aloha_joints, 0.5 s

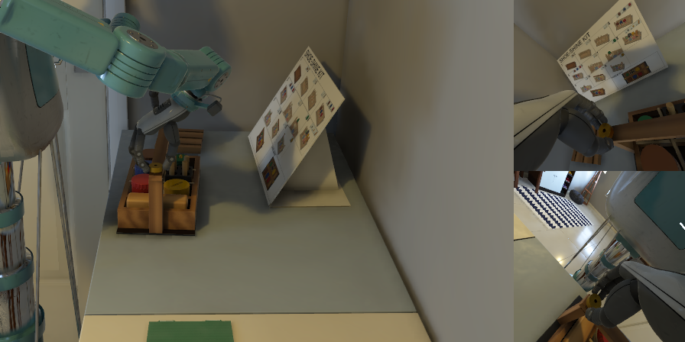R joints 64 -4 -92 58 97 -96 -124, 329 14 160, -1 0 -100, -99 -12 1, 25, tips 15 27 124, 24 67 125, 6 66 125. L joints -15 31 -7 127 0 -79 50, 344 327 161, 0 0 -100, -89 -45 0, 25, tips 14 -25 125, 24 -65 126, 6 -65 126. Torso joints 456. Base. Camera 389 -1411 800, 9 91 -41, 100 -8 5
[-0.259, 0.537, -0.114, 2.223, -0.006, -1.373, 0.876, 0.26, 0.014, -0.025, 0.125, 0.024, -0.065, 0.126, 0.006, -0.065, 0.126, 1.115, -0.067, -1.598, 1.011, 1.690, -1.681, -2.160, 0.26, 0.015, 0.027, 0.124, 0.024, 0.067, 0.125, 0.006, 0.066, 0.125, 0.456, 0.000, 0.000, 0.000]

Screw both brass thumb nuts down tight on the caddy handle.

[-0.307, 0.724, -0.108, 2.204, 0.229, -1.146, 0.692, 0.06, 0.016, -0.042, 0.121, 0.022, -0.054, 0.124, 0.006, -0.056, 0.123, 1.086, 0.045, -1.544, 1.125, 1.718, -1.540, -1.889, 0.06, 0.017, 0.043, 0.121, 0.023, 0.059, 0.124, 0.006, 0.058, 0.123, 0.457, 0.000, 0.000, 0.000]
